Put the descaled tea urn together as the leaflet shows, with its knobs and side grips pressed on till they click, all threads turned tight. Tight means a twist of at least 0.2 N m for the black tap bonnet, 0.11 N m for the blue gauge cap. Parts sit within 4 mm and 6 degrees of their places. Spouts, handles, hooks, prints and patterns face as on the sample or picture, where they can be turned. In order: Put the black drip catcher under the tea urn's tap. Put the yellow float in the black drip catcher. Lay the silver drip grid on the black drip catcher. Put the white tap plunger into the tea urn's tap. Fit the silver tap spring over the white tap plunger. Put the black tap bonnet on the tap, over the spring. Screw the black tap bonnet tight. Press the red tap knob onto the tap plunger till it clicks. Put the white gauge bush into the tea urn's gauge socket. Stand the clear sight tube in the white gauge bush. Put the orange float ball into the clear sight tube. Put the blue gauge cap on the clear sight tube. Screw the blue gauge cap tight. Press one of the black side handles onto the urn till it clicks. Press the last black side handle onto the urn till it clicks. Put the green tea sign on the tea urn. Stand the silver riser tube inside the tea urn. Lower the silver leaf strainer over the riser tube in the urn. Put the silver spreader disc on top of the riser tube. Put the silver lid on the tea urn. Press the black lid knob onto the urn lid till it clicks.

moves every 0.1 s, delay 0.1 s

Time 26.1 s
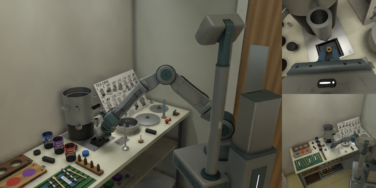C523 R442707582458576549577501564017e534608568

R500502500
R500502500
R500502500
R500504500
R500505500
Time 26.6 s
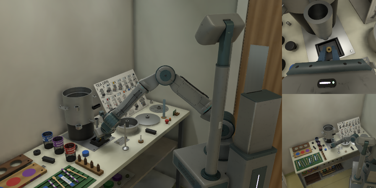C523 R442709582458576549577501564017e533609567

R501504500
R501502500
hold
hold
R500500501500500500509
hold
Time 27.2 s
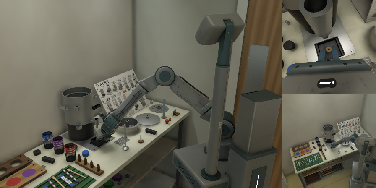C523 R442710582458576549577501564018e533610567

hold
hold
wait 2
R500490500
R501482499500501500500
R504481498499507500500
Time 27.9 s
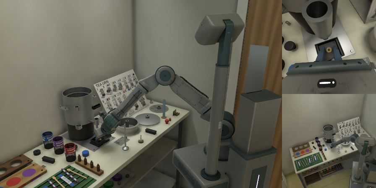C523 R442706582458576550577501564026e534608567

R507489497499513499500
R509494496499517499500
R511495496499518499500
R512496496499519499500
R511497495499519500500e493507495
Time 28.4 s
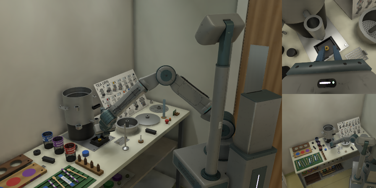C523 R447702581475578557592501539026e533608563

R512497495499519500500
R512496495499519500513
R512497494499520500500
R512498494499520499500
R512498495499519499500
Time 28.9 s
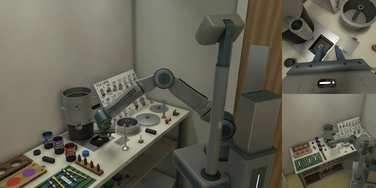C523 R453701578494579561600501508039e531611561

R512498494499519500500
R512499494499519500500
R512499494499519500500
R513500495499519501500
R513501495499519501500
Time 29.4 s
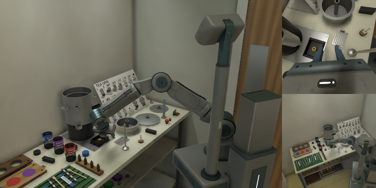C523 R460700575516581557596501471039e527615558

R512502497499519500500
R511504498499518500500e495509506
R510505499499516501500
R508505500499513501500
R506506501499508500500
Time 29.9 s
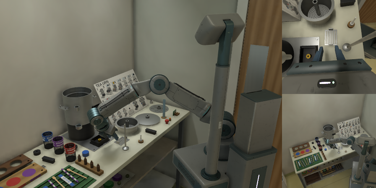C523 R465702574531582548583501445039e526618560

R505507503500504500500
R504505503500502500500
hold
hold
hold
hold
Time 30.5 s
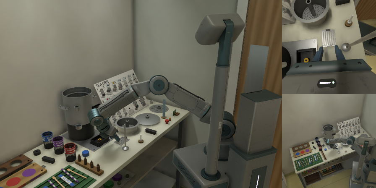C523 R466704575534582546580501440039e525619561

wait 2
R503506503
R505512506
R506514508
R506512507
R505509505
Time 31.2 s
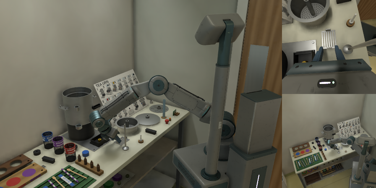C523 R468710578534582546580501440039e525620563

R503506503
hold
hold
R500499500500500500479
hold
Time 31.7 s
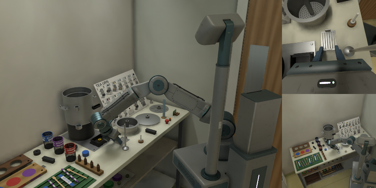C523 R469711579534582546580501440021e525620563

R500500500
R500500500500500500497
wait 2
R500491500500499500500
R499482499500496500500
R497478498500491500500
R494479496500487500500
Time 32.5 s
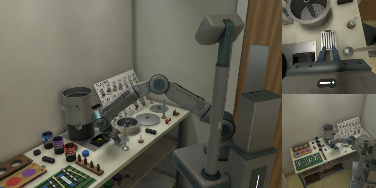C523 R469707579532582547582501443020e527616563

R493481496499484500500
R493482495499482500500
R493484496500481500500e512484500
R494486494500481500500
R495487495499481500500
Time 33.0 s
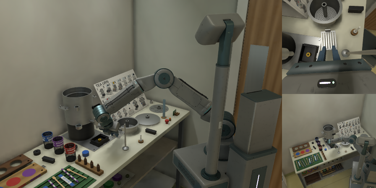C523 R465697576516582554596501471020e533608562

R495487495499481500500
R496488496499481500500
R497489495500481500500
R497490495500481500500
R497491495499481500500
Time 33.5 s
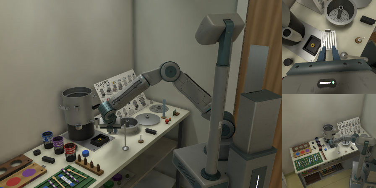C523 R463691573496583556600500506020e540600562

R498492496499481500500
R499492496499481500500
R499493496500481500500
R498494496500481500500
R498494496500481500500e515491507
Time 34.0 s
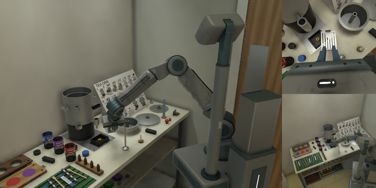C523 R462688571480583551593500537020e546595563

R499495497499481500500
R500496498499482500500
R499497497500481500500
R499498497500481500500
R499498498500481500500
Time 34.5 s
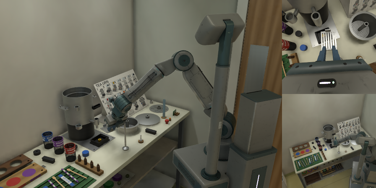C523 R461686569462583540573500569020e555589567

R498498500500481500500
R498500500500481500500
R498500500499481500500
R498500501500481500500
R498501501500481500500
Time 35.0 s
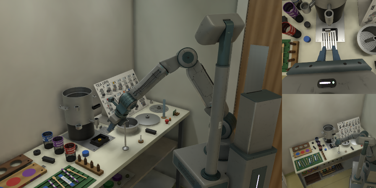C523 R460685569451584525545500589020e560588573

R497502502500481500500
R497503503500481500500
R497503504499481500500
R497504504499481501500
R496504505500481501500e505517538
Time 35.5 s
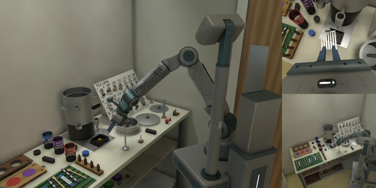C523 R459687570446584507512500599020e563591585

R495504506500481501500e504523542
R495504508500481501500
R495505508500480501500
R494505508500480501500
R493506510500481500500
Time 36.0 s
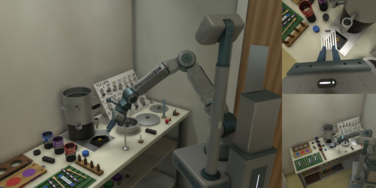C523 R456689574446583488477499597020e564606607

R493506511500481501500
R493506512500481501500
R493507513499480501500
R492508514499480501500
R492509514500481501500
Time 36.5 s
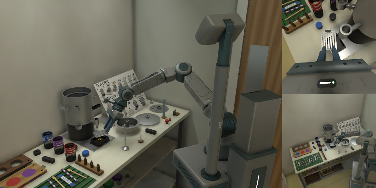C523 R452693580453583469445500584020e562628623

R492509514500482501500
R493509513500482501500
R494511512499484501500
R495512510500488501500
R496512507500492501500
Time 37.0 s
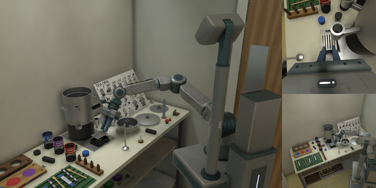C523 R448697587463582456424500565020e557643625

R498510503500495500500e494514500
R500506501
R500502501
hold
hold
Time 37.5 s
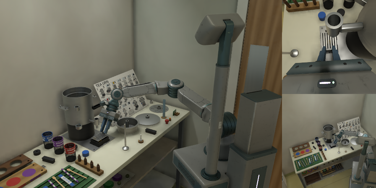C523 R447702589466582454419499558020e554649625

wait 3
R500501500
R501503500500498500500
R501505500
R500505500
R500504500
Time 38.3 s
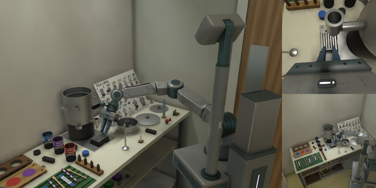C523 R447703589467582453418499557020e554650625

R500503500
R501503500
R501503500
hold
R500502500
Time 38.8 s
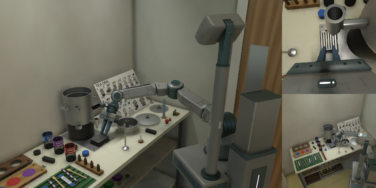C523 R447705589467582453418499557020e554650626

hold
hold
hold
R500500500501500500510
R500500500501500500508
hold
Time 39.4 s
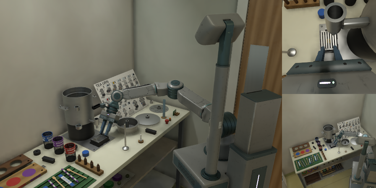C523 R447705589467582453418499557028e554650626

hold
hold
hold
R500500500500500500490
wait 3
R501500501500500500497
hold
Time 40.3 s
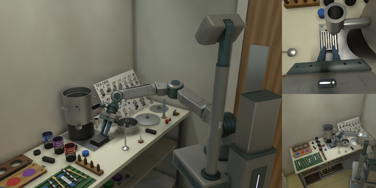C523 R447705589467582454418499557020e554650625

R501500501
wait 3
R500500501500500500508
hold
R500500500
hold
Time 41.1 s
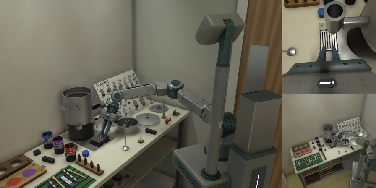C523 R448705589467582454418499557020e554650626

hold
hold
hold
hold
R504492504
R508485508
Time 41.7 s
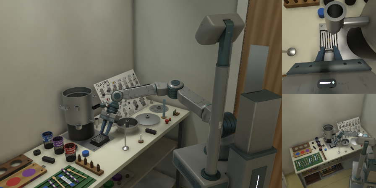C523 R448705589467582454418499557028e554650626

R516482508502503499500
R523484505504506497500
R533486500506510495500e529466504
R542488496507513493496e533459501
R548490493507514491500
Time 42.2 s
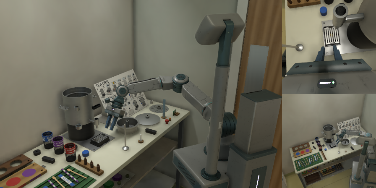C523 R459697592466587463424498565028e567635628

R550491491508515491500
R551494490508515490500
R551495489507515489500
R550497489506514489500e523460477
R547499489505514490500e521466478
